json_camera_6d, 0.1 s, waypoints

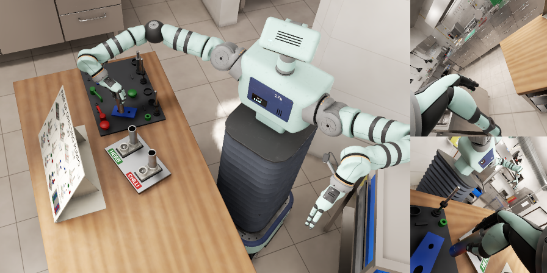R -348 -150 1812, 10 67 74, 83 35 -43, 18, tips 13 21 105, 18 52 105, 3 52 106. L 333 227 1321, -6 59 80, 62 -61 50, 81, tips 13 10 103, 18 -89 104, 3 -90 105. Base. Camera 1544, 6 -59 -81
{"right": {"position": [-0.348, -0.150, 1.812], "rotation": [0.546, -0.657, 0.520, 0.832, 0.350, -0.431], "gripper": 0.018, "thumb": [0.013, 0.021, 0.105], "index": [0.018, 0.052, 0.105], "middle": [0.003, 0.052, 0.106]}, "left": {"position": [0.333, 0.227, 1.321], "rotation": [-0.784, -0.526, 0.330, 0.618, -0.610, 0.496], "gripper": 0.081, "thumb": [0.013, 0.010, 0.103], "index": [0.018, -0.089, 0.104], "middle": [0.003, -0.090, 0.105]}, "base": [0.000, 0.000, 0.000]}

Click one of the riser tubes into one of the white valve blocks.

{"right": {"position": [-0.348, -0.069, 1.753], "rotation": [0.551, -0.650, 0.523, 0.829, 0.358, -0.429], "gripper": 0.004, "thumb": [0.015, 0.045, 0.097], "index": [0.017, 0.038, 0.101], "middle": [0.004, 0.043, 0.103]}, "left": {"position": [0.333, 0.227, 1.321], "rotation": [-0.784, -0.528, 0.327, 0.618, -0.611, 0.494], "gripper": 0.081, "thumb": [0.013, 0.010, 0.103], "index": [0.018, -0.089, 0.104], "middle": [0.003, -0.090, 0.105]}, "base": [0.000, 0.000, 0.001]}
